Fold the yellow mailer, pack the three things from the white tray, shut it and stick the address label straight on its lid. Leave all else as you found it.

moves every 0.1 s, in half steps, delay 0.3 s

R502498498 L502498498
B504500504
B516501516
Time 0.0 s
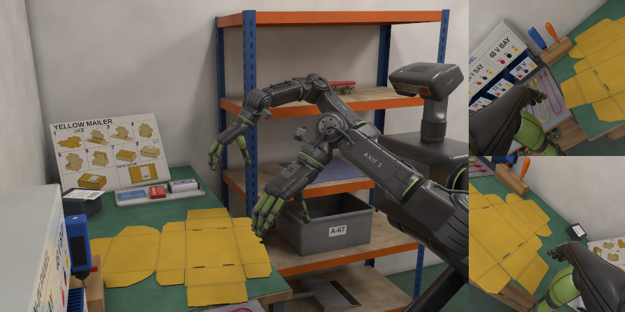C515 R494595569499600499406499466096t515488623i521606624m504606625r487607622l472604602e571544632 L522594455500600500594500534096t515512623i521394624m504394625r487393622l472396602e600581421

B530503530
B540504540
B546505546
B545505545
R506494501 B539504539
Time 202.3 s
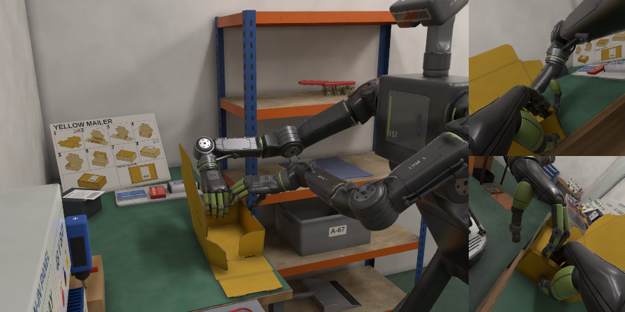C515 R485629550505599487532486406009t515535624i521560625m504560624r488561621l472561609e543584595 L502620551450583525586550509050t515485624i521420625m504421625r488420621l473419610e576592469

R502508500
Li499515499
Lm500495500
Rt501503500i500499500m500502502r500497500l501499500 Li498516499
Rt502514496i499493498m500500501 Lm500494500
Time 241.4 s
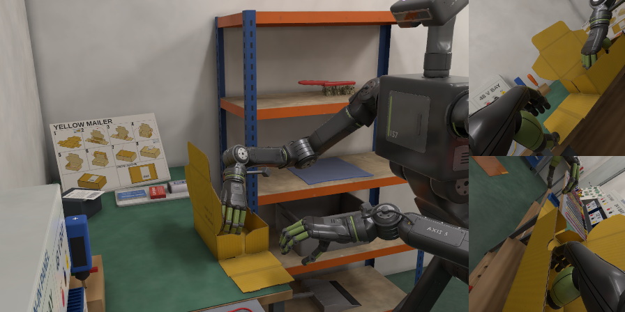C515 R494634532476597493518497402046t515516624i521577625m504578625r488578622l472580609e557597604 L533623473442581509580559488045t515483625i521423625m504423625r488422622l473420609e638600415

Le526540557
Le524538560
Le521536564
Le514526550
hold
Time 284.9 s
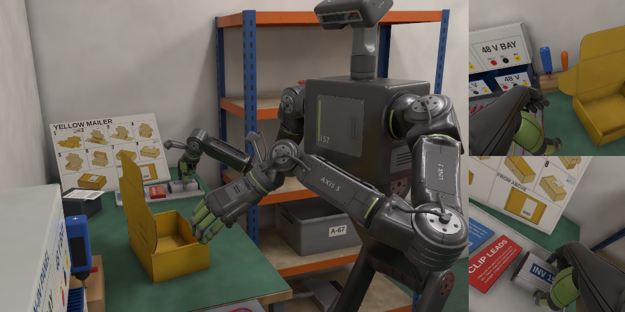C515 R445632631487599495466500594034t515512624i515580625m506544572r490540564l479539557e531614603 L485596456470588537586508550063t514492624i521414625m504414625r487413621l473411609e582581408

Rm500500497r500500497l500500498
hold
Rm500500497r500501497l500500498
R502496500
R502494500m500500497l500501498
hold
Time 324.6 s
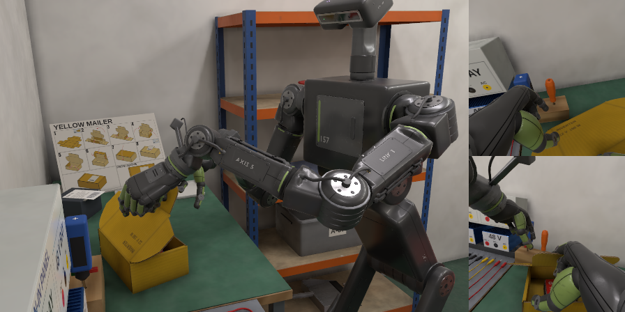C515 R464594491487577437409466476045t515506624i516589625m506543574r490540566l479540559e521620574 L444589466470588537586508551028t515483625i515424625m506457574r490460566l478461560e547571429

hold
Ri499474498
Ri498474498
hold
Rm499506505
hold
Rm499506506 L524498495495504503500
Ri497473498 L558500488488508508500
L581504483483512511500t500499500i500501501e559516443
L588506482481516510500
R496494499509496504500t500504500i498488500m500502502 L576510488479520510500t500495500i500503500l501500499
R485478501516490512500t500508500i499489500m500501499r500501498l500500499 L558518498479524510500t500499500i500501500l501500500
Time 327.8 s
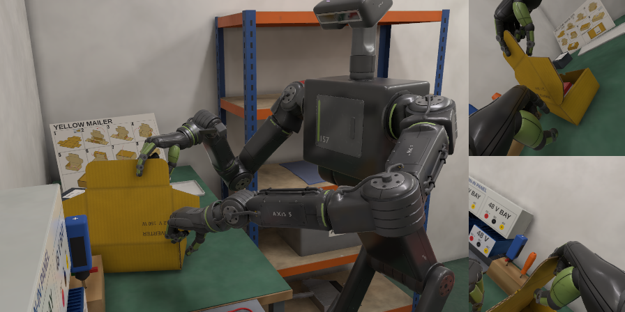C515 R446578491464581454433443453030t515516624i516576626m506546576r490540566l479539560e498606577 L465615472465591523576542450018t515476625i515430626m506457574r490460566l478461560e564566411

Ri498497500m499501501
L503498503
Ri497498500m499501501
L503498503
hold
Ri497498499m499501501
Rt500498500i497501499
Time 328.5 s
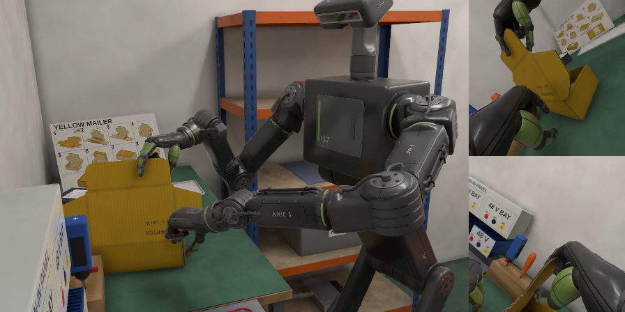C515 R446578491464581454433443453029t515516624i516576626m506545576r490540566l479539560e498606577 L465615473465591523576542450018t515476625i515430625m506457574r490460566l478461560e564566411

hold
R504498501t500497500i496503500m499500500
Rt500497500i496505500m499500500
R502498500i496505500
R502498500m499500500
Rt500498500i497504499m499499499
Rt500498500i497503499
R504498499t500496500i497505499m499499499
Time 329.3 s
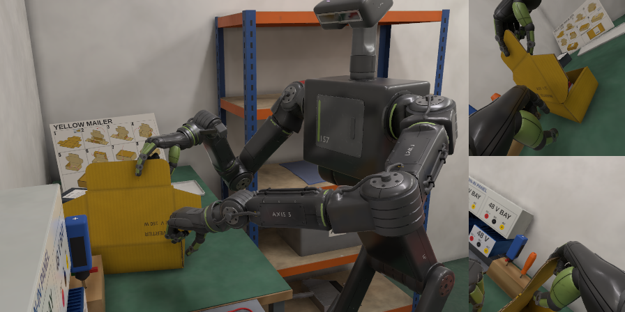C515 R446578491464581454433443453036t515512624i514582626m506545576r490540566l479539560e499606578 L465615473465591523576542450018t515476625i515430625m506457574r490460566l478461560e564566411

Ri498504500
Ri499503500
Ri500501500
Rt500497500i500502500
R502498500i501502500
Rt500495500i501504500
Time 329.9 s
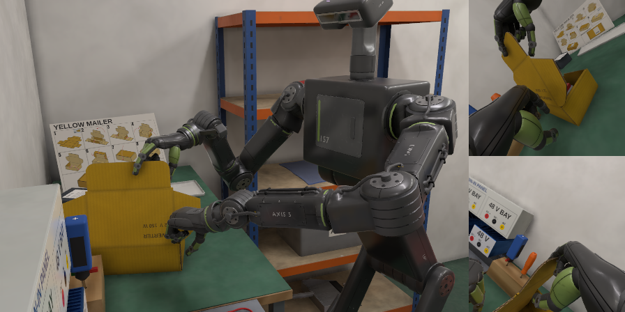C515 R446578491464581453433443453044t515507624i513590625m505544574r490540566l479539560e499606578 L465615473465591523576542450018t515476625i515430625m506457574r490460566l478461560e564566411

Rm501500500
Rt500496500i501504500
Rt500496500
Ri501501500
hold
Rt500497500i500501500 L506498501
Ri500502500 L521498507500494500500e517522496
L538496512500488500500e538554496
L548494513500484500500e549574502
R504492501t500499500i500501500 L553496511500482502500e551578509
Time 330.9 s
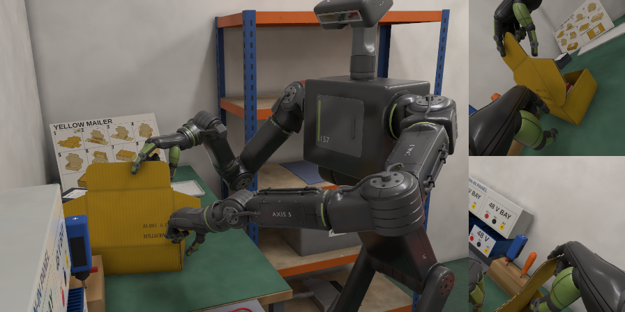C515 R446578491464581454433443453054t515500624i515594625m506544574r490540566l479539560e499606578 L465615473465591523576542450018t515476625i515430625m506457574r490460566l478461560e564566411

R504476501 L566498516500476502500e559576513
R502458502t500498500i500502500 L578496525498472500500e557574521
R502452502 L572494536498470500500e539572535
R502456511t501500500i500499500 L556494553498468500500t500499500e511570552
R501466535t500501500i500499500 L525494573498468498500
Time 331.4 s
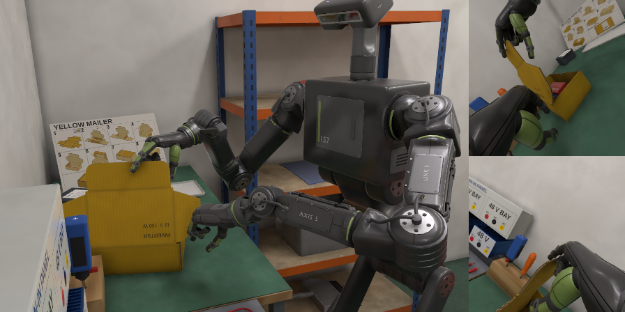C515 R446576491464581453433443453058t515497624i515597625m506544574r490540566l479539560e498606577 L479615477461591518583542463018t515476625i515430625m506457574r490460566l478461560e578585412

R497478563t500502501i500497501 L499494590499470496500i500501500
R495490581t500507501i500493501m500500499r500500499l500500499 L487496597499474496500
R497496587t500504500i500496500m501500500r500501500 L485496597499474496500t500498500i500502500
R499496588t500512501i500489501m500500499r500500499 L485496595499474496500t500499500i500501500e434518615
R498494585t500501499i500499499m500500501r500500501 L488494585498476498500e436498597
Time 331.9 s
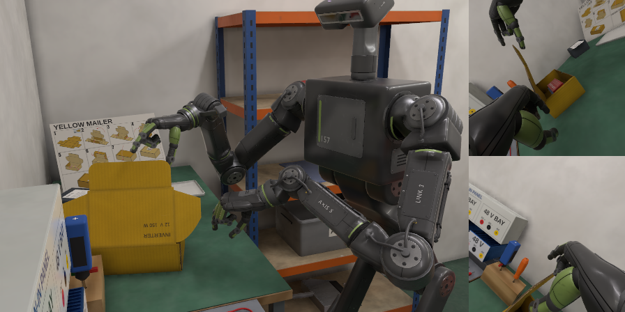C515 R446567498464581454433443453058t515497624i515597625m506544574r490540566l479539560e493601580 L489613492460591506591541490017t515476625i515431625m506457574r490460566l478461560e577604429

R498496584t500506500i500493500m500500499r500500499 L496494548498486500500e460492553
R500496574t500514499i501485499m500500497r500500497l500501498 L501496513
R501496541t500498500i500503500m500500501r499500500l500500501 L502498498
Rm500500501r500500501l500500501
Rm500500502
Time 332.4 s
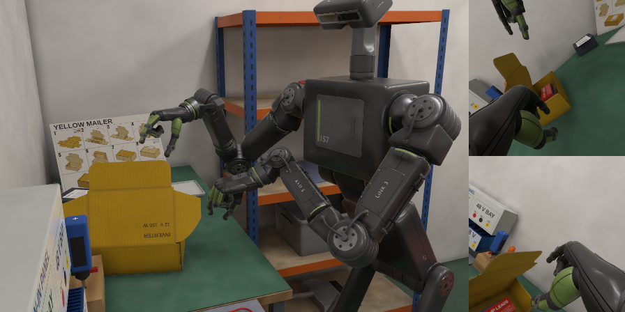C515 R444566523464580453433442453046t515505625i515588626m506544574r490540566l479539559e501599601 L485613514462593496592538509016t515475625i515432625m506457574r490460566l478461560e561608455

hold
hold
hold
hold
R506498499
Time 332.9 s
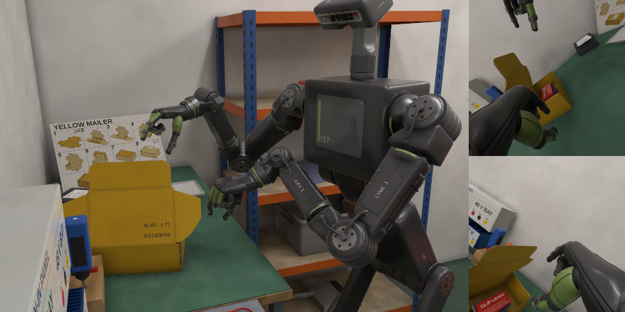C515 R444566529464581453433443453048t515503625i515590626m506544574r490540566l479539560e503599605 L485613514462593496592538509016t515475625i515432625m506457574r490460566l478461560e561607455

hold
hold
L498498500500500498500
L470498496502500490500e464470494
L441498491502500480500t500498500i500501500e437440488
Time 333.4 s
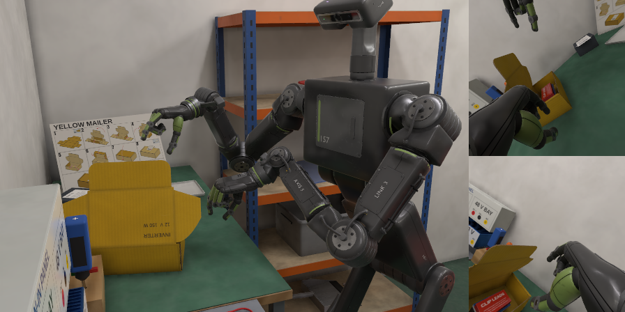C515 R444566529464581453433443453049t515503625i515591626m506544574r490540566l479539560e503599605 L485613514462593496592538509016t515475625i515432625m506457574r490460566l478461560e561607455

R500498498 L425498488503500476500t500499500e428426492
L424496490503500476500e433424498
L428496491503498478500t500499500i500501500e438422503
L432498491503498478500e446422511
L455516492501500484500t500494499i500505499l500500499e465444509
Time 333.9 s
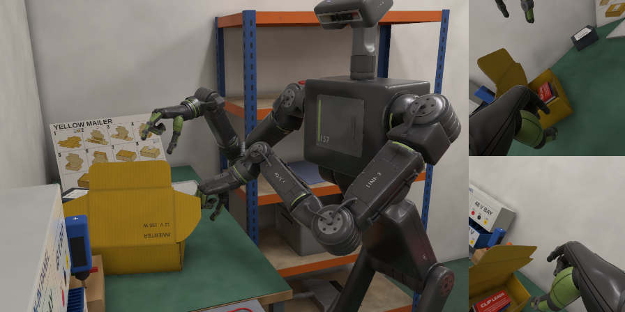C515 R444566529464581454433443453049t515503625i515591626m506544574r490540566l479539560e503599605 L474613512475597498596526509014t515473625i516432626m506457574r490460566l478461560e550597453

L479532495t500499500i500501500l501500500e483472502
L493544496500500498500t500494499i500506499e495488497
L500542498t500501500i500499500e497492497
L502524498t500495499i500505499e498494498
Lt499503500i499499500
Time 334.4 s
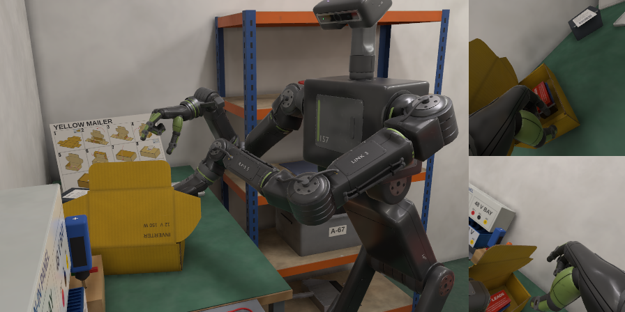C515 R444566529464581453433443453049t515503625i515591626m506544574r490540566l479539560e503599605 L459619511491600499599509510010t515470624i516435625m506457574r490460566l479461559e538580454

hold
Lt500503501i500502501
hold
Li500504500
Li501506500
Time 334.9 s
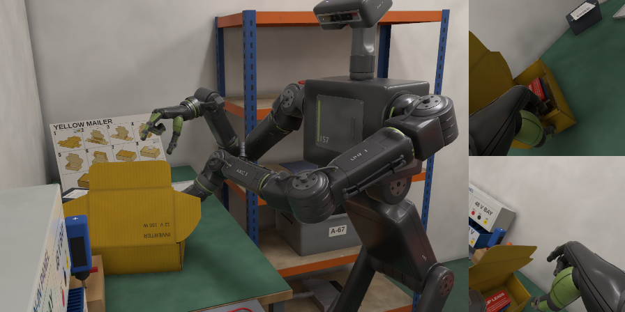C515 R444566529464581453433443453049t515503625i515591626m506544574r490540566l479539560e503599605 L459623510491600499599509510009t515470624i515437625m506457574r490460566l479461559e538579453

Li501505500
Li501505500
Li501506500
Li500505500
Lt500493499i500505498
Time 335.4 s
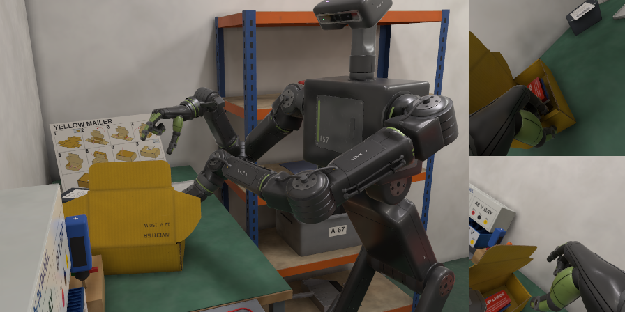C515 R444566529464581453433443453049t515503625i515591626m506544574r490540566l479539560e503599605 L459623510491600499599509510007t515471625i516443626m506457574r490460566l479461559e538579453

Lt502480493i503517491m500500498r500500498l500500498
Lt504466485i507530481m500500497r500500497l500500497
Lt506459478i509537473m500500497
Lt505462479i508537474m500500497r500500497l501500497
Lt505462479i509537474m500500497r500500497
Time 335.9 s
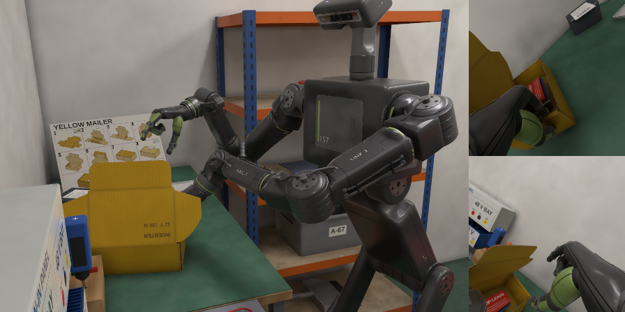C515 R444566529464581453433443453049t515503625i515591626m506544574r490540566l479539560e503599605 L459624510492600499599508510000t516467624i517448625m506457573r490460565l479461559e538579453

R503496497t500503500i500498500 L504496499500502500500m500500497l501499498
R501494486503502497500t500507500i500492500m500500499r500500499l500500499 L515496495500514502500i509538474m500500497r500500497l500500498e503490478
R502492472506502493500t500502500i500497500m500500501r500500501l501500500 L526496491500526502500e506480454
R503490466506502491500t500502500i500498500r500500501 L527496488502532500500t505463480m500500497r500499497l500500498e511482451
R501488466506504489500t500508500i501492500m500500499r500500499l500500499 L526496485502534498500
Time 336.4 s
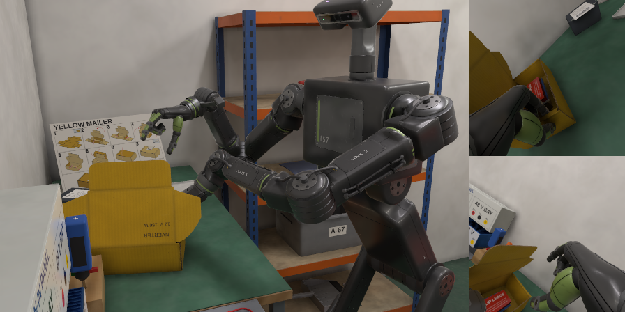C515 R444566528464581454433443453047t515504625i515590626m506544574r490540566l479539560e502598604 L460624510491600499599509509000t515465623i517447625m506456568r491460561l479460555e539579451

R501488467506504489500t500502500i500497500m500500499r499500500l500500501 L520496484500534500500
R501490467506502489500t500502500i500496500m500500499r499500500l500500501 L516498481500532500500i509539473m500499498r499499499l500499499
R501490467506502491500t500502499i500496499m500500501r500500501l500500501 L513498478500532498500
R501490467506502491500t500511499i501487499m500500498r500501498l500500498 L511496476500534498500
R503490468506502491500t500502500i500498500m500500501r501500500l500500499 L510496473500534500500t501463480m500499499r500499499l500499499
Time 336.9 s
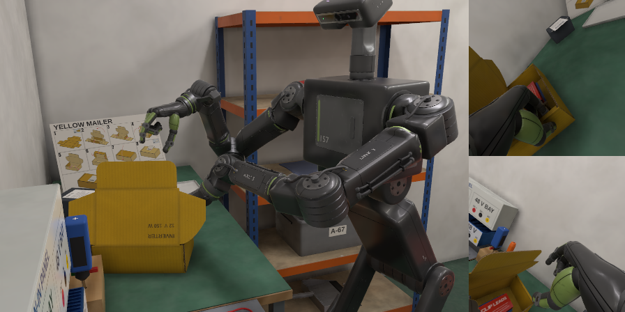C515 R444564519471587460426453451036t515511625i515581626m506544573r490540566l479539559e491592596 L465624506491600502597509479000t517465623i516447625m506456565r491459557l479460552e543576439

R503490466506502489500t500505500i500494500m499500500 L508496473502532500500
R501490466506504489500t500501500i499503500m500500502r500500501 L504498470500532500500
R501490467506504491500t500504500i500499500 L503498468500532500500
R501490467506502491500i500497500 L501498467500532500500
R501490467506502491500t500509499i501489499m500500498r500500498l501500499 L499498467500534500500
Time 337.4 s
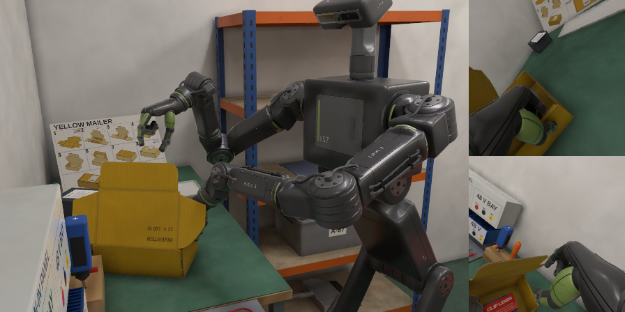C515 R444563511478591465422462450028t515516625i516575625m506543574r490540566l478539559e484587588 L467624501492600504588509452000t519465623i516447625m506455563r490458556l478459551e546572431

R501490467506502491500t500505499i500496499m500500499r500500499l501500500 L497498467500534500500
R499490467506502489500t501516497i501486497m500500497r500500498l500500499 L495498466502534500500t497464480i509539472r500499499
R501490467506504489500t500501500i500499500m500500501r500500501l500500501 L495498466502534500500
R503490468506504491500t500509498i501490498m500500499r500500499l500500499 L496498471500532500500
R502492480t499494502i499507502m500500502r500500501l500500501 L499498484500520500500
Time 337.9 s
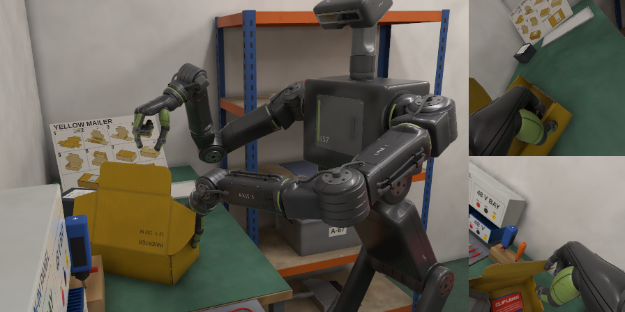C515 R444561502487595472417474450016t516524624i516567624m506543573r490540565l479539559e477580573 L466624491494600506567508426000t521464623i516447625m506454563r490458556l478459551e548570428

Rr500500501
hold
Lt495464481i509540472
R502504502502500500500
R495536513508500500500 L504496499
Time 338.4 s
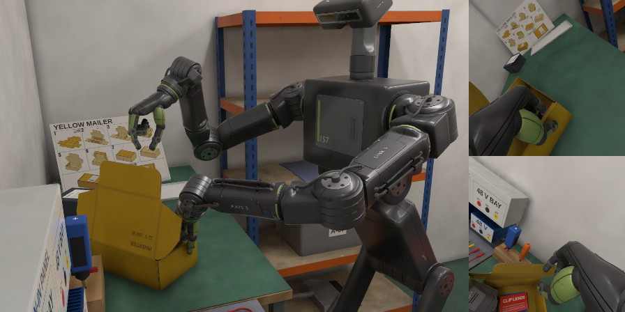C515 R443560496492597476415481451012t515527624i516566625m506543574r490540565l478539559e476577568 L465624486495600508553509416000t521464623i516447625m506454563r490457556l478459551e547571430

R486570526512500501500 Le496494501
R483582533514498501500
R483584533515498499500 Lt494464480i509540471
R483584533515500499500
R483584533516500499500
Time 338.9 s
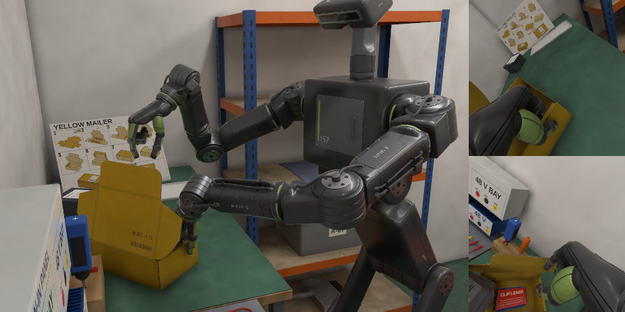C515 R441568500492598481415483450016t515525625i515569625m506543574r490540566l478539559e478580572 L465624486495600507553509416000t521464623i516447625m506454563r490457556l478459551e547571429

R483584531516500501500
R483584531516500501500
R485584530514500501500 Lt493464480i509541470
R488580526512500501500
R492572517
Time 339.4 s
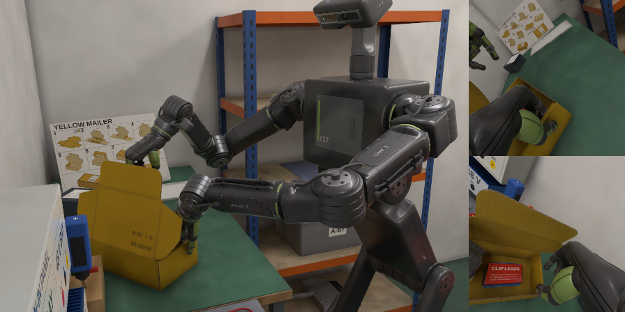C515 R435595510492600497415492448016t515525625i515569625m506543574r490540566l478539559e485589586 L465624486495600507553509416000t520464623i516447625m506454563r490457556l478459551e547571429

R498560508504500501500
R503556505 Lt492464480
R507550504
R517530516500502500500
R528508531500506500500
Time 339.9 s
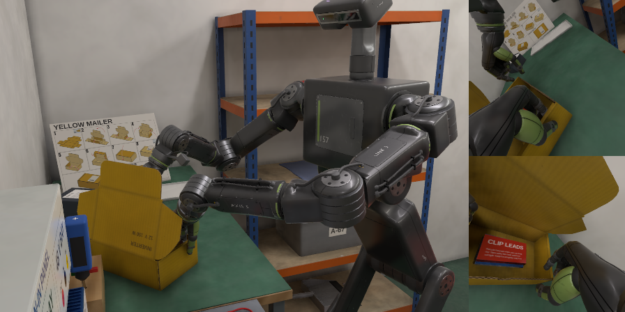C515 R432615516492600505415496447016t515525625i515569625m506543574r490540566l478539559e491595591 L465624486495600507553509416000t520464623i516447625m506454563r490457556l478459551e547571429

R537496537500508500500
R539496535502508498500 Lt491464480i508541470
R540496531502510498500
R543496528502510498500
R544498524500510498500 Lt494465481i508542469
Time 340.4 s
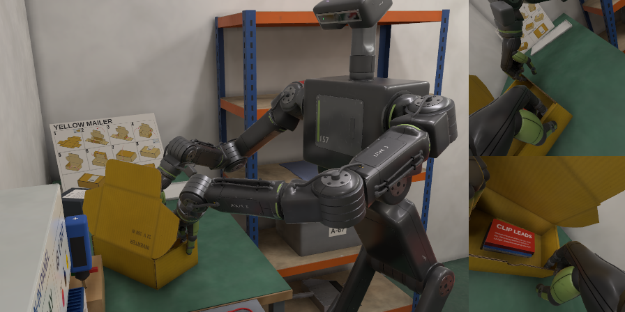C515 R437621522492600505413496450016t515525625i515569625m506543574r490540566l478539559e495596597 L465624486495600507553509416000t518464623i516447625m506454563r490457556l478459551e547571429

R544498522500510498500
R545498520502508498500
R541490517502508498500
R521458505
R502426490498500500500 Lt499466482
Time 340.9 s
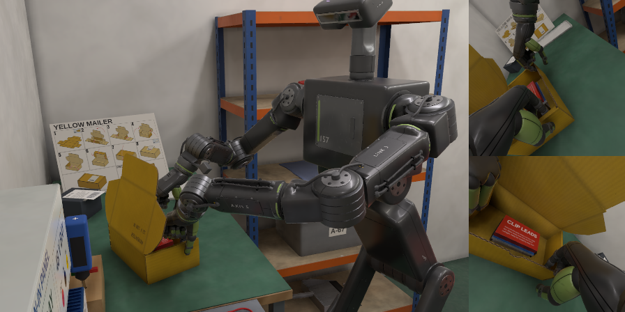C515 R448621529494600507409498459016t515525625i515569625m506543574r490540566l478539559e500596605 L465624486495600508553509416000t514464623i517446625m506454563r490457556l478459551e547571429

R500408473492496500500
R504404462485492501500
R507402459483492502500
R509402457483492502500
R509402457483492502500e455472453
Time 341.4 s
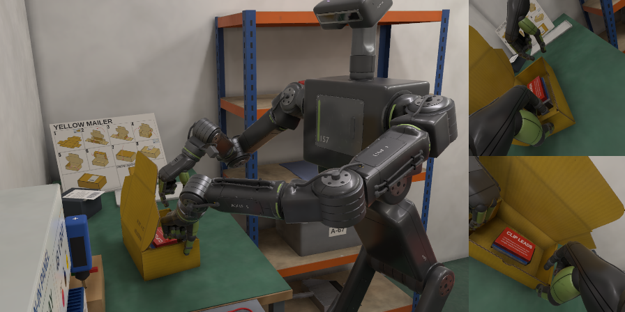C515 R453605528495600503408496460016t515525625i515569625m506543574r490540566l478539559e495594600 L465624486495600508553509416000t512464623i517447625m506454563r490457556l478459551e547571429

R507404457484492501500e451450469 Lt501465482i508541470
R507404457484492501500e451434481
R505406456483492502500e457432482
R492422445485494503500e463446465
R476438431489494502500e468462442
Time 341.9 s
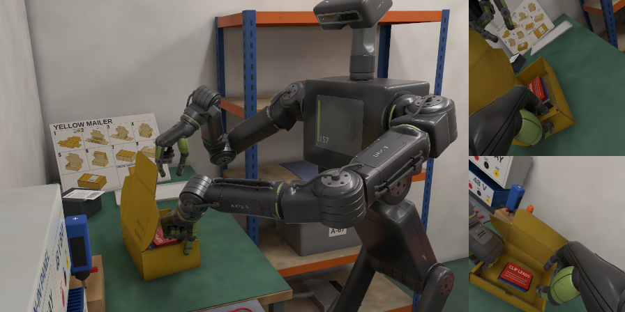C515 R454581516493599488412489455016t515525625i515569625m506543574r490540566l478539559e485586591 L465624486495600508553509416000t512464623i517447625m506454563r490457556l478459551e547571429

R464458421493496503500
R457474423
R474488451
Lt502465481
hold
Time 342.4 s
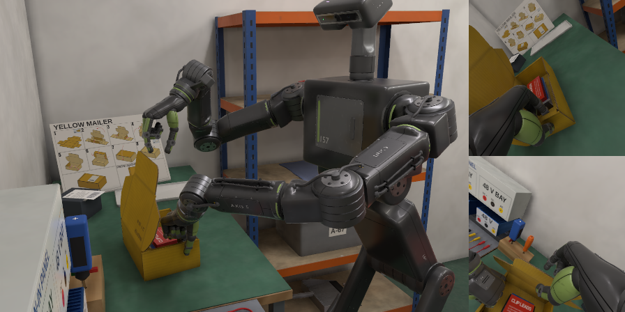C515 R448562497493597476415482451016t515525625i515569625m506543574r490540566l478539559e474571574 L465624486495600508553509416000t512464623i517447625m506454563r490457556l478459551e547571429

R503496503
R504500501500502502500t500501500 L504498501
R507514504497506505500 L502504498
R512528509496508507500i499499500 L502508498t503465482
R510532508497506505500i500499500
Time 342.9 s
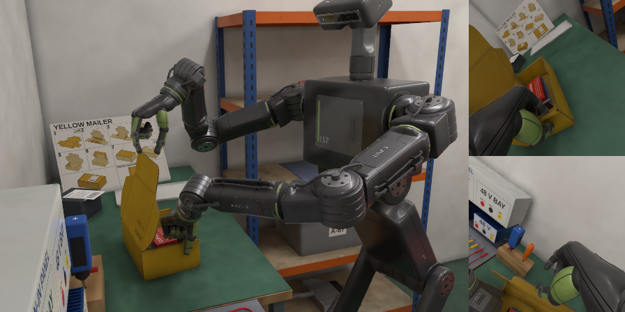C515 R446561493492597476415481451016t515525625i515569625m506543574r490540566l478539559e474571573 L465623486495600507553509416000t512464623i517447625m506454563r490457556l478459551e547571429

R505532503497504503500t500502500
R502530500t500501500i500498500
R502528498
R504516499
hold
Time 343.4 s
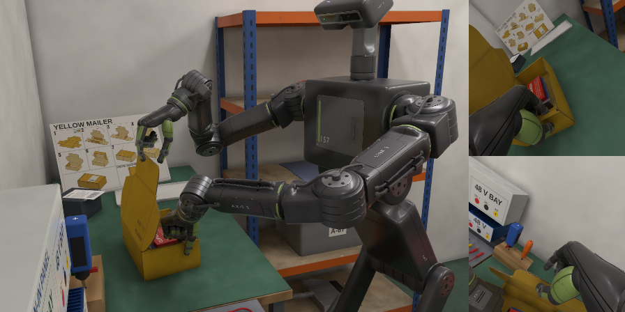C515 R447568495486596474413476457015t515526625i515568626m506543574r490540566l478539559e476577577 L465624486495600508553509416000t513464623i517447625m506454563r490457556l478459551e547571429

Lt504465481i509540471
Rt500506500i500494500
hold
Ri500494500
Rt500505500i501494500
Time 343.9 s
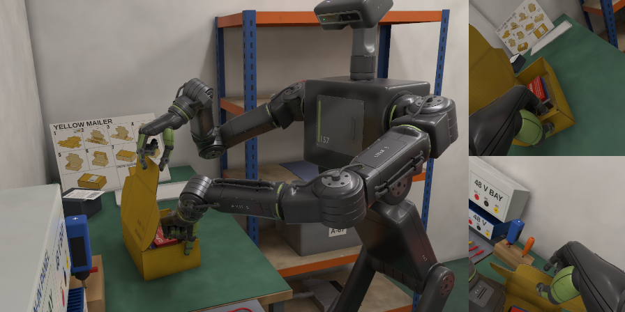C515 R447572495486596474413476457012t515527625i515566626m506543574r490540566l478539559e478579579 L465624486495600508553509416000t513464623i517447625m506454563r490457556l478459551e547571429

Rt500505500i501494500
Rt500505500i501494500
Rt500505500i501494500
Rt500505500i501494500
Rt500506499
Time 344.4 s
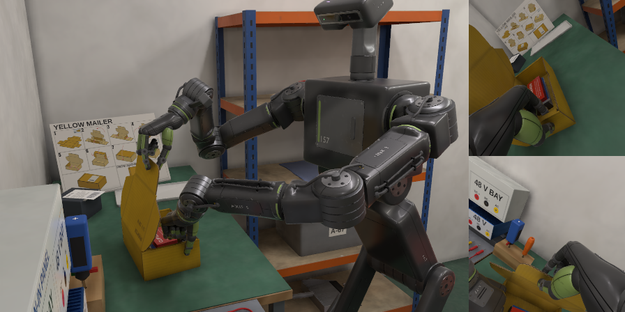C515 R447572495486596474413476457000t515536625i516556626m506543574r490540566l478539559e478579579 L465624486495600508553509416000t513464623i517447625m506454563r490457556l478459551e547571430

Rt500509497i501490497
R502498500499500504500t502525489i504475488m500500497r500500497l501500498
R504500501495500513500t505537478i508461475
R508500502489500524500t506541474i509459471m500500497r500500497l501501497
R511502505485500530500t506541474i509459471m500500497r500500497l501500497 Lt505465481
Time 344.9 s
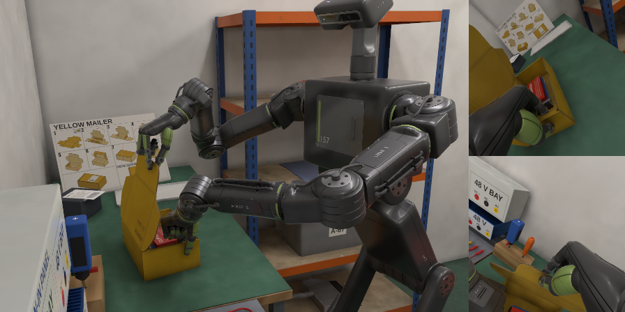C515 R447572495486595474413475457000t515539625i516553626m506543574r490540566l478539559e478579579 L465624486495600508553509416000t513464623i517447625m506454563r490457556l478459551e547571430

R511502505485500530500t506541475m500500497r500500497
R510502502485500530500t506539476i510457470m500500497r500500497l500500498
R510502502485498532500m500500497r500500497l500500498
R508504502485498532500
R506506501485500530500t506538477m500500497r500501497l500501498
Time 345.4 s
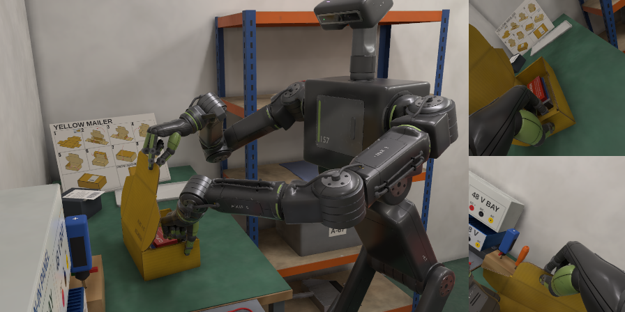C515 R448572495462584462423448462000t515542623i517553626m506544569r490540561l479539555e484586588 L465624486495600508553509416000t514464623i517447625m506454563r490457556l478459551e547571430

R504508501485500530500e535526528
R502510498485500532500i510457471m500500497l500501498e537528527
R500514498485500532500
R498516498486500528500m500501498r499501499l500501499
R497514495492500517500
